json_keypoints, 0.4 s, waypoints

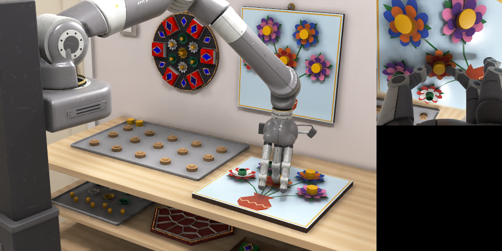R 619 -275 854, -2 -1 -100, -89 -46 2, 33, tips 0 -30 176, 30 108 170, 0 26 177, -30 109 169. Base. Camera -680 -1134 1527, 69 65 -32, 69 -72 1
{"arm": {"points": [622.2, -274.8, 974.4, 643.2, -263.3, 853.8, 595.6, -287.7, 855.1], "thumb": [0.0, -30.5, 175.9], "index": [30.3, 108.4, 169.7], "middle": [0.0, 26.3, 177.0], "ring": [-30.3, 109.2, 168.6]}, "base": [0.0, 0.0, 0.000]}

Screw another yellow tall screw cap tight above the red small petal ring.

{"arm": {"points": [622.3, -275.6, 978.9, 646.8, -269.9, 858.3, 592.2, -281.0, 859.6], "thumb": [0.0, -30.9, 175.9], "index": [30.3, 119.9, 160.8], "middle": [0.0, 28.5, 178.2], "ring": [-30.3, 121.4, 159.0]}}
